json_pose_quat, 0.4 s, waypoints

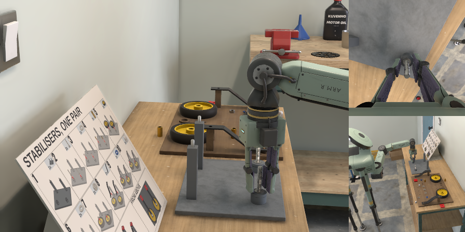R 693 291 57, 0 0 -100, -97 -24 0, 28. Base. Camera 859 1385 551, 2 -95 -30, -100 -2 0
{"arm": {"position": [0.693, 0.291, 0.057], "rotation": [0.002, 0.787, -0.617, -0.001], "gripper": 0.028}, "base": [0.000, 0.000, 0.000]}

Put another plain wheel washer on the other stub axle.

{"arm": {"position": [0.693, 0.280, 0.122]}}
